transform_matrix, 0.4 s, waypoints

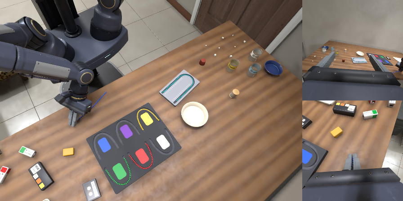R 394 -259 16, 25 -58 -78, -92 -39 0, 4. L 206 404 278, 98 -18 -7, -17 -98 11, 110. Camera 777 -225 775, -30 33 -89, 65 75 6
right matrix: 0.306 -0.920 0.245 0.394 -0.716 -0.392 -0.577 -0.259 0.627 0.001 -0.779 0.016; gripper: 0.004
left matrix: 0.090 -0.174 0.981 0.206 0.100 -0.978 -0.182 0.404 0.991 0.115 -0.071 0.278; gripper: 0.110

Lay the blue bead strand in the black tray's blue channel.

right matrix: 0.327 -0.857 0.399 0.393 -0.546 -0.516 -0.660 -0.256 0.771 -0.002 -0.637 0.171; gripper: 0.000
left matrix: 0.090 -0.174 0.981 0.206 0.100 -0.978 -0.182 0.404 0.991 0.115 -0.070 0.278
